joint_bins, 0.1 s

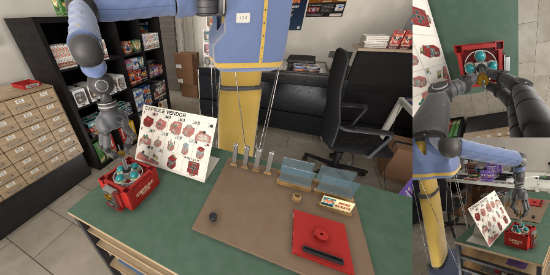R joints 86 70 -102 102 -72 -7 157, 674 -563 215, 5 0 -100, 81 -58 4, 13, tips 0 -18 176, 15 18 178, -15 18 178. Torso joints 912. Base. Camera 1244 -209 650, -84 -4 -55, -3 100 -2

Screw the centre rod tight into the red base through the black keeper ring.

128 129 128 128 130 128 122 0 128 122 130 128 132 128 128 134 130 128 128 128 128
